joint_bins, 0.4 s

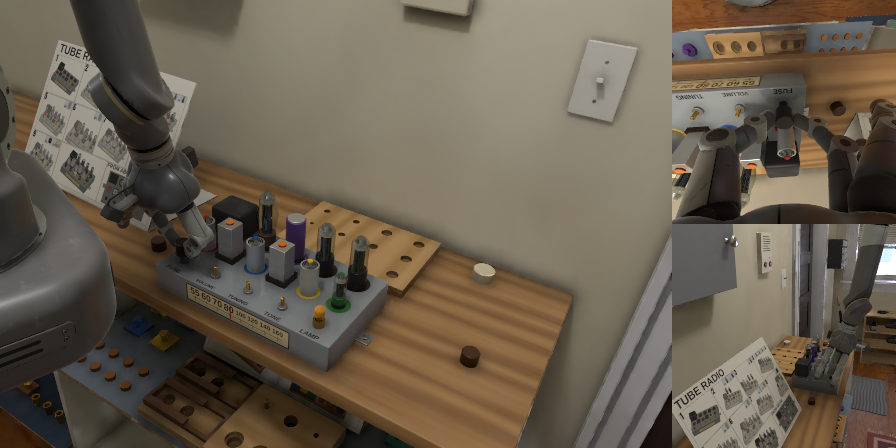R joints -55 36 -13 139 -16 -10 -37, 370 261 92, 23 12 -97, -24 97 6, 19, tips 0 -22 175, 30 114 165, 0 20 177, -30 115 165. Torso joints 884. Base. Camera 53 -463 610, 57 63 -52, 77 -63 7

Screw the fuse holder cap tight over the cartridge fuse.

79 139 97 111 202 175 188 8 128 124 130 128 120 133 128 134 132 128 120 133 128 128 128 128
